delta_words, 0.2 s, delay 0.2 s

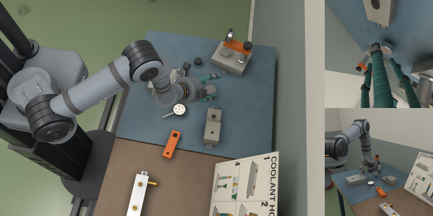R 166 1010 583, 65 61 46, -49 79 -36, 76. Base. Camera 1074, -4 90 43, 100 4 0

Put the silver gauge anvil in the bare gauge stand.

R down 21 near 1 tipaway 0 close 3
